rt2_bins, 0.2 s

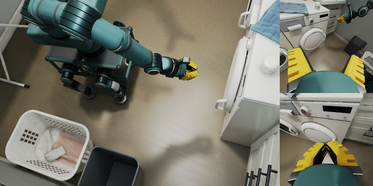R 663 -235 763, 75 25 -61, 31 -95 0, 0. L 471 208 869, 53 -71 -45, -80 -60 1, 87. Camera 711 -706 1703, -24 33 -91, 96 22 -17

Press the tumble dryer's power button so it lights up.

0 157 146 114 128 128 126 255 128 128 128 128 128 128 1
